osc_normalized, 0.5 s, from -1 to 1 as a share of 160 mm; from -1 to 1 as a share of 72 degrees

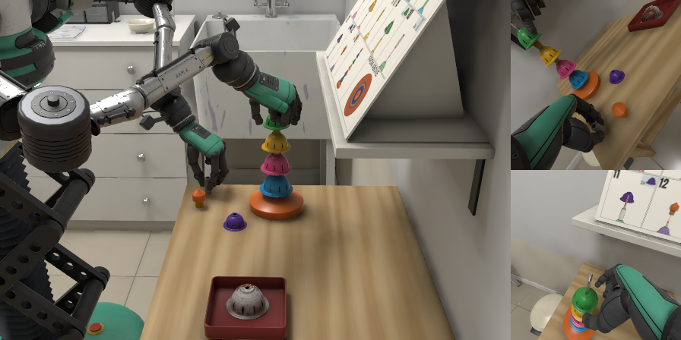R 587 -10 216, 1 43 -90, 100 -1 0, 36, tips 15 12 124, 15 82 126, 6 44 73, -10 39 63, -21 39 58. L 429 64 32, 1 1 -100, -94 35 -1, 7, tips 15 -35 124, 24 -57 126, 6 -58 125, -9 -40 60, -21 -39 54. Base. Camera 590 -1102 653, -4 89 -45, 100 4 -1

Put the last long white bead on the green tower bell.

[-0.217, -0.318, -0.309, 0.000, 0.000, 0.000, 0.43, -0.001, 0.022, 0.000, 0.001, -0.019, 0.000, 0.000, -0.007, 0.004, 0.001, 0.007, 0.018, 0.003, -0.001, 0.006, 0.078, -0.029, 0.449, 0.000, 0.000, 0.000, 1.00, 0.000, 0.000, 0.000, 0.000, 0.000, 0.000, 0.000, 0.000, 0.000, -0.005, -0.010, -0.008, -0.002, -0.005, -0.007, 0.000, 0.000, 0.000]
